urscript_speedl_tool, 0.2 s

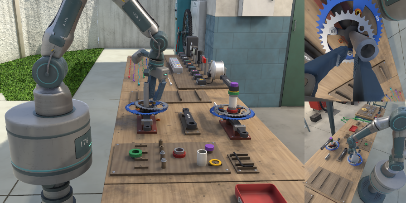R -1 421 1344, -12 98 13, -67 -18 72, 21. Base. Camera 513, 0 32 95, 100 0 0

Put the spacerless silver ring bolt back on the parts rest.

speedl(in_tool([-0.016, -0.012, 0.002, -0.88, -0.24, 0.77]), a=5)
rq_move(194)
set_base([0.000, 0.000, 0.00])
